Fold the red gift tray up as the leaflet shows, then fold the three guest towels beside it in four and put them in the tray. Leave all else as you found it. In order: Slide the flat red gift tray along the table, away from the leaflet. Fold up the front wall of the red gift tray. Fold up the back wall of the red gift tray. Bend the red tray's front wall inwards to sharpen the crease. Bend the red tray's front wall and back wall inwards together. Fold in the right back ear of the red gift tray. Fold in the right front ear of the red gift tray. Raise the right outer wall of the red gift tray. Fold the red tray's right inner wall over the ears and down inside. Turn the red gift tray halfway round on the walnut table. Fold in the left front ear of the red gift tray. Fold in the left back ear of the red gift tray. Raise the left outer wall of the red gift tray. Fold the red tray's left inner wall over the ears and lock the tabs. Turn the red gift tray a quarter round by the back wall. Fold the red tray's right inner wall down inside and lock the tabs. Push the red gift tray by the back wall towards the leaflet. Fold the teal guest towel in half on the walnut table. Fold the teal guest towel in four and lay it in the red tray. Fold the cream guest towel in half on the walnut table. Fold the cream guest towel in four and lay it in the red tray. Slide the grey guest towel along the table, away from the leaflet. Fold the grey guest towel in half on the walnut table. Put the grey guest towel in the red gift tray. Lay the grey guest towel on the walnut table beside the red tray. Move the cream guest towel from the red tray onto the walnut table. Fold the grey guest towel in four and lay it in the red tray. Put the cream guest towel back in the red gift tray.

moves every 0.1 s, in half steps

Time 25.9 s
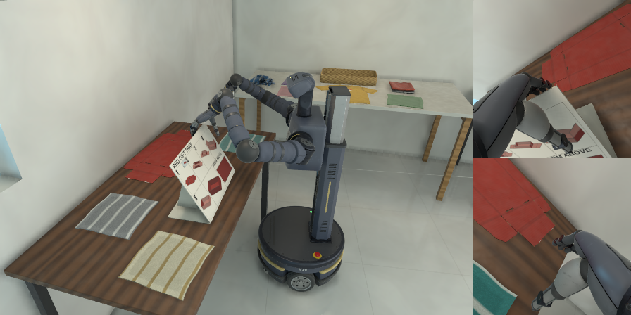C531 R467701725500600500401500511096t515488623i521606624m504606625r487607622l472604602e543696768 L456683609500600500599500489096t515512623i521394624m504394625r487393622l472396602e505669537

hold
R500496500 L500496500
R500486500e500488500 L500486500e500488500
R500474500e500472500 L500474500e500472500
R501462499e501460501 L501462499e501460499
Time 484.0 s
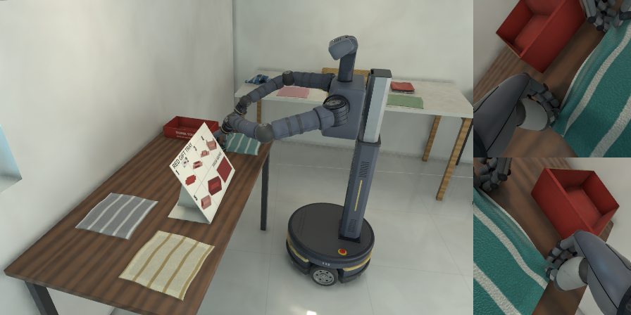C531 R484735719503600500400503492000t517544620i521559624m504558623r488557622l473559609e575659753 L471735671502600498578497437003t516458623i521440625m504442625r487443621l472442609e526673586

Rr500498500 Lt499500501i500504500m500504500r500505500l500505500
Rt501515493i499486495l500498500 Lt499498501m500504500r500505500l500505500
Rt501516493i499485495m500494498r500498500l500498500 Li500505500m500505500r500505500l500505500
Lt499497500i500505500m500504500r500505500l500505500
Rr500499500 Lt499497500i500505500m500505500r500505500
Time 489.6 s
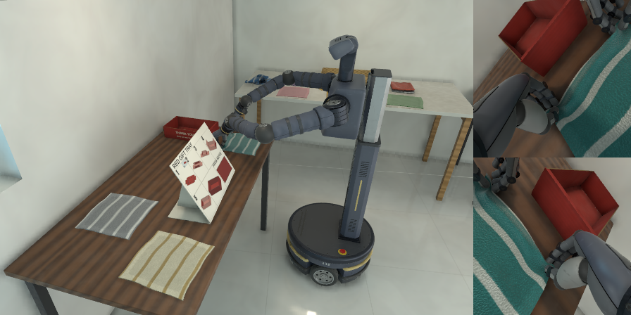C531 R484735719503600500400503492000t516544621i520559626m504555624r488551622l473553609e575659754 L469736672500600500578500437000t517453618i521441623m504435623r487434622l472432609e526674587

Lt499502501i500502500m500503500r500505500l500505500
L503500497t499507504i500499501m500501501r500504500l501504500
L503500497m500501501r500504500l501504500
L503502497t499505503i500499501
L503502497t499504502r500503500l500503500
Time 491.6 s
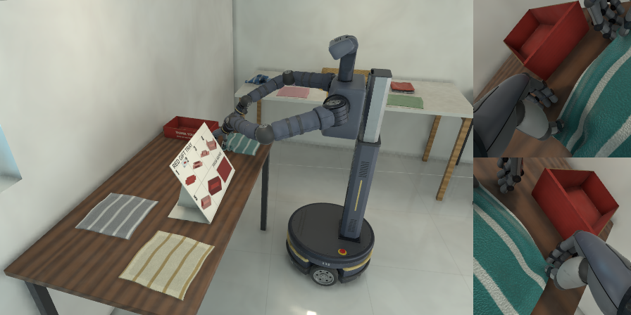C531 R484735719503600500400503492000t516544621i520559626m504555624r488551622l473553609e575659754 L469734674495600504578506437032t515478624i521431626m504431625r487430622l473429609e527675586

L499508501
L496508501t500501500
L491508503
L484508504t500499500
L480508505
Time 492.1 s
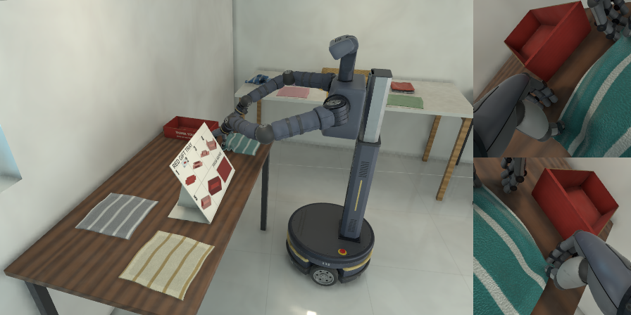C531 R484735719503600500400503492000t516544621i520559626m504555624r488551622l473553609e575659754 L467734675495600504578506437035t515480624i521431626m504430625r487430622l473428609e527675588

L479508506t500497500
L479508503t500496500
L481508504t500495500
L486506505t499496500i500499500m500499500r500499500l500499500
L490504504
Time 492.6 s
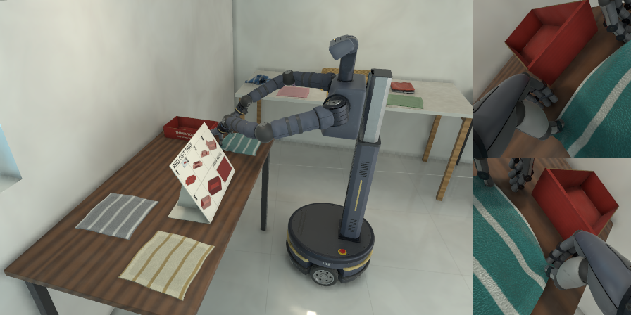C531 R484735719503600500400503492000t516544621i520559626m504555624r488551622l473553609e575659754 L463734676495600504578506437032t515477624i521430626m504430625r487429622l473428609e526675592

L494500503t499499500i500498500m500499500r500499500l500498500
L496492501500500500500i500499500m500499500e497488500
L497484500t500501500i500499500m500499500r500499500
L497478500499500499500i500499500m500499500
L499480501t500502500
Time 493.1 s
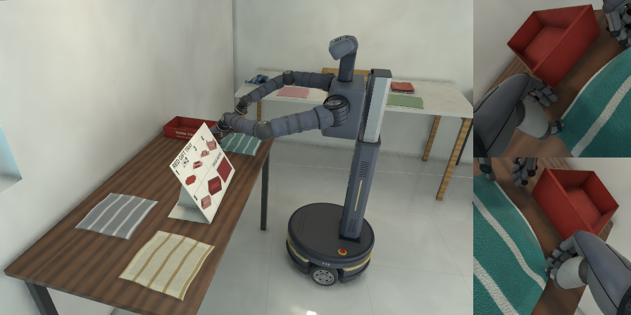C531 R484735719503600500400503492000t516544621i520559626m504555624r488551622l473553609e575659754 L462731676496600503578505437034t515477624i521428626m504428625r487428622l472426609e526672592

L499488501
hold
Lt501501500
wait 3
L499502501
hold
hold
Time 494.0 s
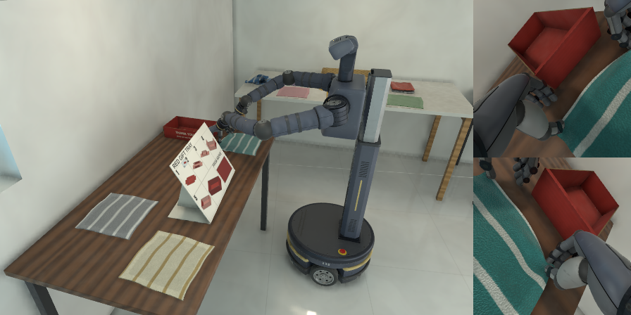C531 R484735719503600500400503492000t516544621i520559626m504555624r488551622l473553609e575659754 L462730676496600503578505437036t515479624i521428626m504428625r487428622l472426609e525672592

hold
L509500497499500499500t500503500i500497500m500497500r500497500l500497500
L517500492497500497500t500504500i500496500m500496500r500496500l500496500
L519498491497500497500t500505500i500495500m500495500r500495500l500494500
L517500492497500497500t500503500i500497500l500497500
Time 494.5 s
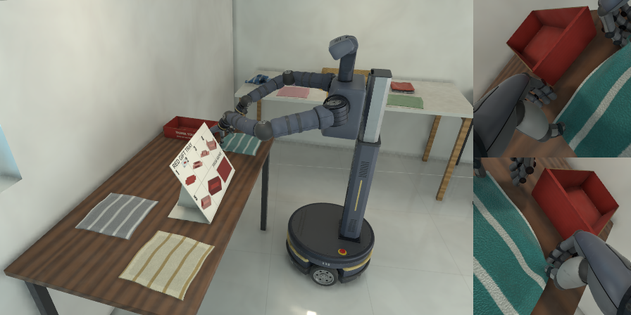C531 R484735719503600500400503492000t516544621i520559626m504555624r488551622l473553609e575659754 L465730675497600502578503437044t515483624i521423626m504424625r487423622l472421610e526671590

L514504498497500497500t500503500i500497500m500497500r500497500l500497500
L510510499497500497500m500497500r500497500l500498500
L507514499t500502500m500498500
L504516499499500499500
L501516499499500499500
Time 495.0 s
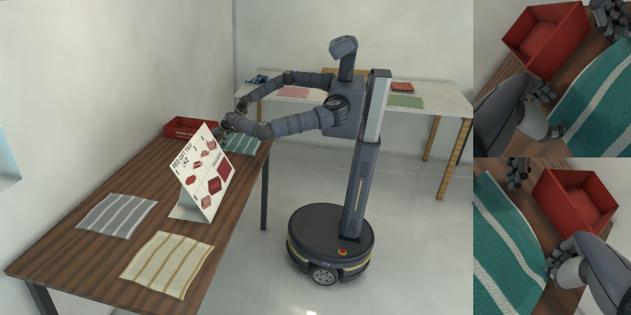C531 R484735719503600500400503492000t516544621i520559626m504555624r488551622l473553609e575659754 L468733674499600500578501437050t515485624i521421626m504421625r487420622l472419610e526672589

L500514500
L500512503
L500510503
L500508500
L500508500
hold
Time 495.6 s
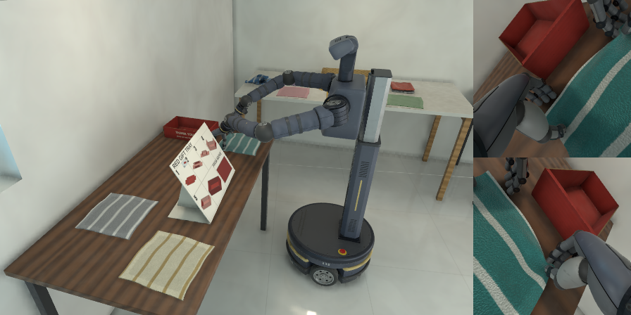C531 R484735719503600500400503492000t516544621i520559626m504555624r488551622l473553609e575659754 L468735674500600500578500437050t514486624i521421626m504421625r487420622l472419610e526674590

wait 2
Lt501496500i500502500m500501500r500507500l500506500
Lt501491499i500505499m500503499
L500508497t501498500i500501500m500501500
Lt501489499i500505500m500503500r500503500l500502500
L500506497t502480496i499510498m500506499l500502500
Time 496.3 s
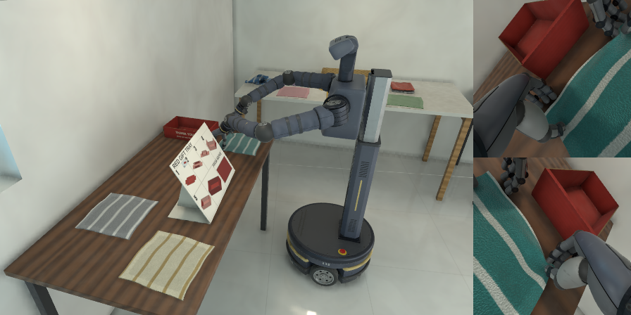C531 R484735719503600500400503492000t516544621i520559626m504555624r488551622l473553609e575659754 L468735674500600500578500437044t515482624i521424625m504423625r487427622l472425610e526674590

Lt502471493i499515497m500509498r500502500l500502500
L501506499t502475493i499513497m500509498r500504500l500504500
L501504499t501486496i500509498m500507499r500506500l500506500
Lt500496499i500506499m500506499r500507500l500507500
L501502499t500502501i500504500m500503500r500506500l500506500
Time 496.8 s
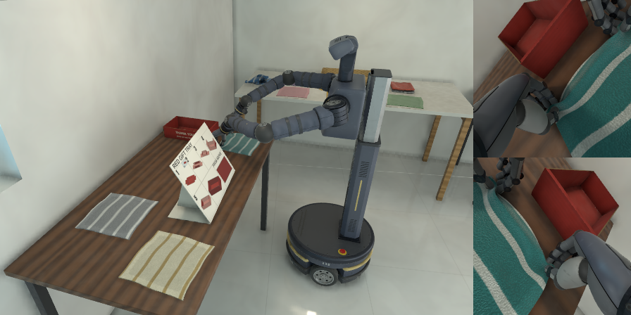C531 R484735719503600500400503492000t516544621i520559626m504555624r488551622l473553609e575659754 L468736674500600500578500437004t517456619i520439623m504434623r487434622l472431610e526674589

Lt499505503i500502501m500501501r500505500l500505500
Lt499507504i500500501
Lt499507503r500503500l501503500
Lt499507503m500501501l501503500
Lr500502500
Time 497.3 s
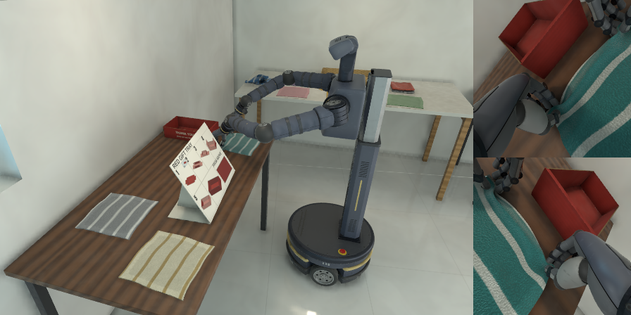C531 R484735719503600500400503492000t516544621i520559626m504555624r488551622l473553609e575659754 L468735674499600500578501437009t516461622i520439624m504436624r487440622l473438610e526674589

Lt499507502i501499501
Lr500502500l500501500
hold
Lt500506501i500498500r500498500l500498500
Lt500507501i500497500m500498500r500494500l500494500
Lt500508502i500496501r500492500l500493500
Lt500503501i500500501m501500500r500502500l500502500
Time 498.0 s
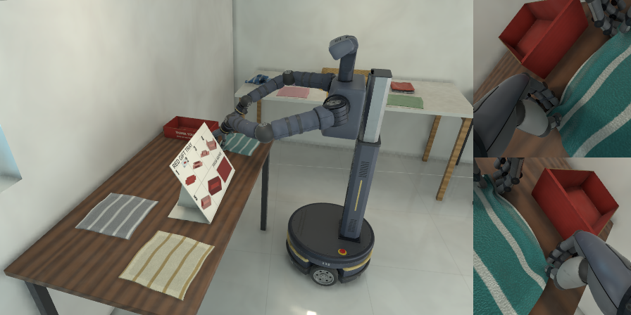C531 R484735719503600500400503492000t516544621i520559626m504555624r488551622l473553609e575659754 L468735674499600500578501437016t515466623i521436625m504435625r487436622l473434610e526674589

Lt500494499i500505499m500503499
Lt501485496i499511497m500506499
Lt502482494i499511496m500506498
L499504499t502482492i499510496m500506498r500502500l500502500
Lt502483493i500510496m500506498
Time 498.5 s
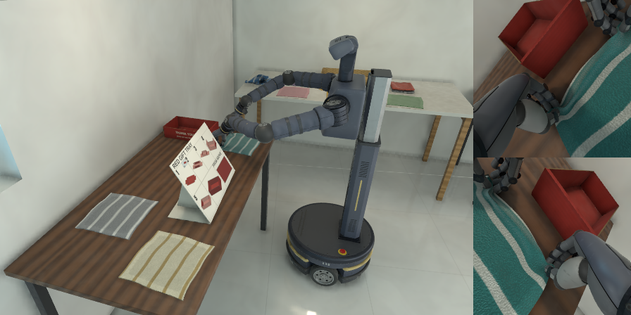C531 R484735719503600500400503492000t516544621i520559626m504555624r488551622l473553609e575659754 L469735674500600500578500437002t516458621i520442624m504440624r487441622l473439610e526674589

hold
Lt502484493i500511496r500502500l500502500
Lt502483492i499512496m500504499
Lr500502500l500502500
Li499513496
Lt502482492m501504499r500502500l500502500
Li499514495
hold
Lt502481491m500505498r500501500l500501500
R499502501 L499502501
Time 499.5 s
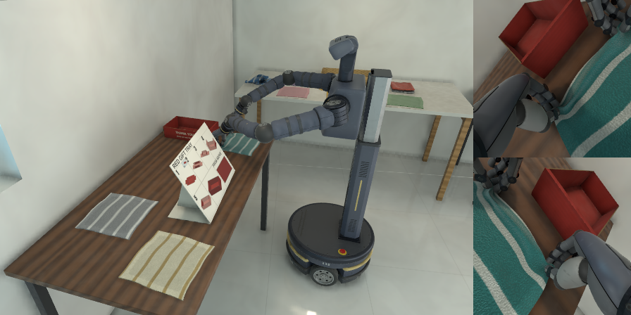C531 R484735719503600500400503492000t516544621i520559626m504555624r488551622l473553609e575659754 L469735674499600500578501437000t516457621i521442625m504444624r487446622l472444610e526674589

R500496500 L500496500
R500488500 L500488500i499515495
R501482501 L500482500r500501500
R503478500 L503478500l500501500
R504476499 L504476499t502480491i500515494m501505498
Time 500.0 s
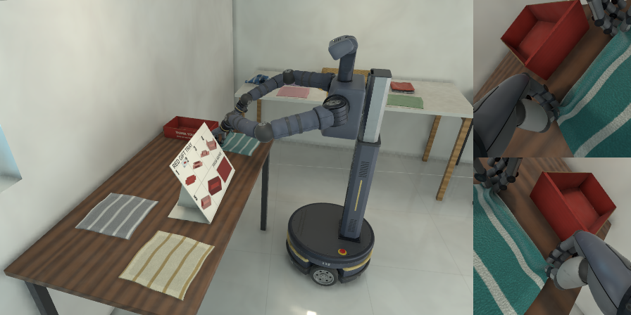C531 R485732719503600500400503492000t516544621i520559626m504555624r488551622l473553609e576657755 L469732674500600500578500437000t516457622i520443625m504444624r487447622l472445610e526672588

R504474499e503480503 L504476499r500501500e497482494
R506474497 L506474497
R509474497 L509472497m500506498l500501500
R511472498 L510472496t502480490
R509474497 L509476497i499516494
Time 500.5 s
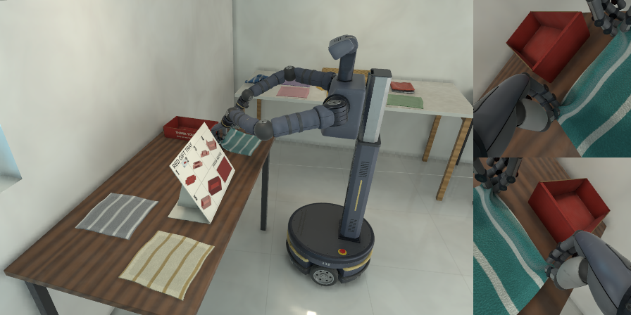C531 R486725719503600500400503492000t516544621i520559626m504555624r488551622l473553609e578653756 L471725673500600500578500437000t517457622i521443625m504445624r487448622l472446610e525669586

R506486497 L504486499t502479490r500501500
hold
L500500500
Lm501506498l500501500
hold
hold
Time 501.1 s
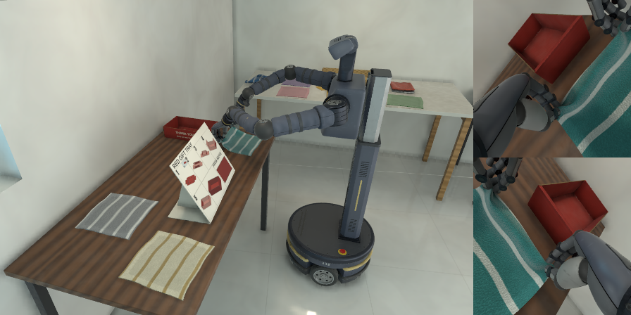C531 R487723718503600500400503492000t516544621i520559626m504555624r488551622l473553609e578652757 L471723673500600500578500437000t517457622i521443626m504445625r487449622l472447610e525668585

L501500499t502478490i499517494m500506497
hold
Li498517493r500501500
Lt501477489m500506497r500502500l500501500
hold
Li499518493
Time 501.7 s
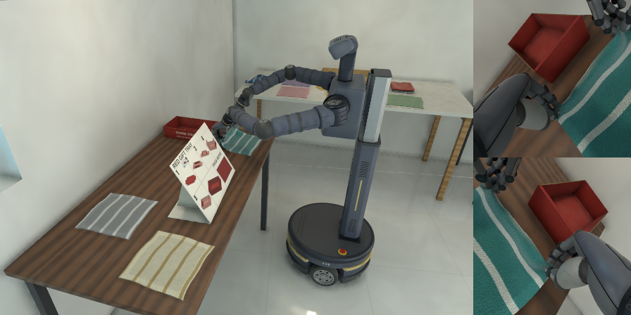C531 R487723718503600500400503492000t516544621i520559626m504555624r488551622l473553609e578652757 L471723673500600500578500437000t516456623i521443626m503447624r487450622l472448610e525668585

L501498501
hold
Lm501506498
L500500500l501501500
Lt501477489
hold
R506494497503498503500 L507494496501500501500
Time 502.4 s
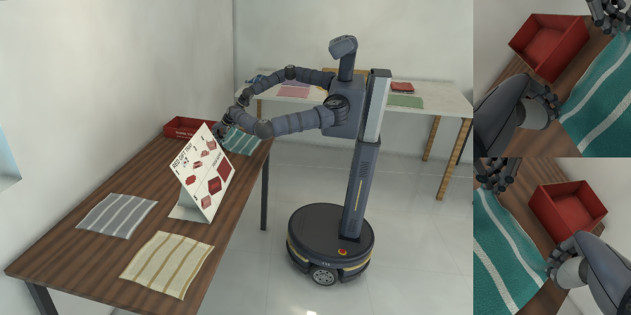C531 R487723718503600500400503492000t516544621i520559626m504555624r488551622l473553609e578652757 L471723673500600500578500437000t518456623i524443626m504448624r487451622l473449610e525668585

R520480492504500510500 L519480491504500510500r500501500
R536470489505500517500 L530470486505500517500
R543470485506500519500e530478529 L539468483505500520500
R544476483506500519500e532482528 L542474483506500519500
R544482483506500519500 L542482483506500519500
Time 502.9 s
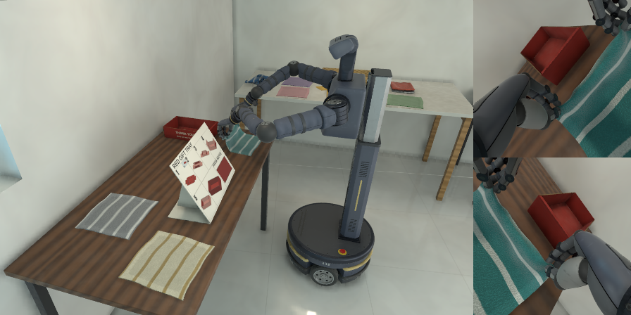C531 R495717715489599505401490491000t516544621i520559626m503555624r488551622l473553609e585647764 L479716670486599504577514438000t518456623i524443626m504448624r487452622l473449610e527667574

R546488485505500517500 L542488480506500519500
R547492483505500517500 L545492480506500519500e514506462
R550498483506500519500 L547498481505500517500
R549500482506500519500 L546502479504500519500
R547506483506500519500 L545506480506500519500
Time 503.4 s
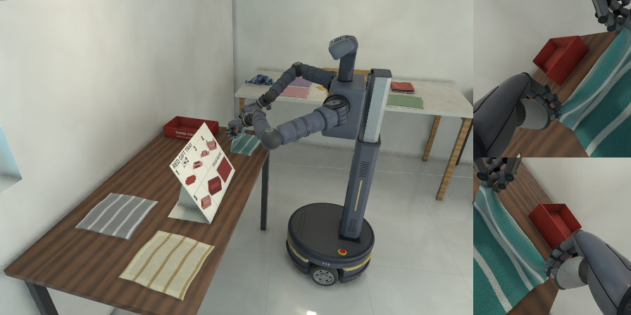C531 R507715711472595510404473490000t516544621i520559626m503556625r488551622l473553609e592651770 L490715664468594509573531439000t518456623i524443626m504448624r487452622l473449610e532670564

R547512483506500519500 L543512482506500519500
R544518483506498519500i500482493e514530509 L543518482506500519500e513518488
R543522485506498519500m501493497e511532506 L540524482505500520500e521530475
R542528486505500517500e510544502 L539528483505502520500
R539532486505500517500t502519491e507546499 L536534483505500517500
